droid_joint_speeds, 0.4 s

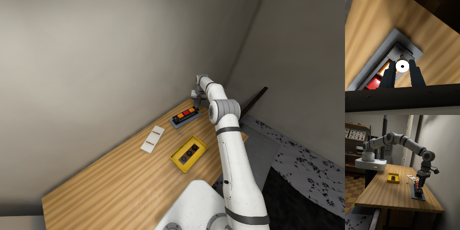R joints -46 67 43 0 71 -168, 580 530 985, 0 -1 -100, 55 -83 1, 25. Torso joints 606. Base. Head 45 50. Camera -22 204 1633, 46 45 -77, 71 -71 0

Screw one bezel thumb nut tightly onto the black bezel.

[0.00, 0.05, -0.04, 0.00, -0.01, 0.00, 0.83, 0.000, 0.000, 0.000, 0.000, 0.00, 0.00]
